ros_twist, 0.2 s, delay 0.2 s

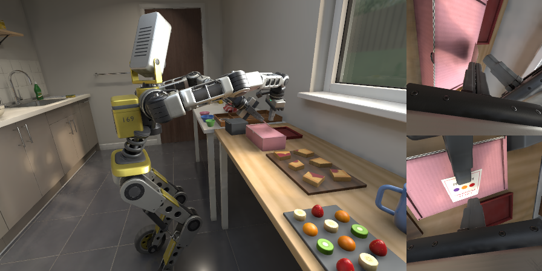R 628 -159 130, 8 30 -95, 24 92 31, 0. L 570 -149 133, 74 -20 -64, 62 -17 77, 0. Base. Camera -97 -961 405, 36 87 -33, 92 -40 -5

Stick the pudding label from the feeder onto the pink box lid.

right_twist: {linear: {x: -0.003, y: 0.004, z: -0.010}, angular: {x: 0.00, y: 0.00, z: 0.00}}
right_gripper: {position: 0.000}
left_twist: {linear: {x: -0.021, y: 0.005, z: -0.044}, angular: {x: 0.00, y: 0.00, z: 0.00}}
left_gripper: {position: 0.000}
cmd_vel: {linear: {x: 0.000, y: 0.000}, angular: {z: 0.00}}
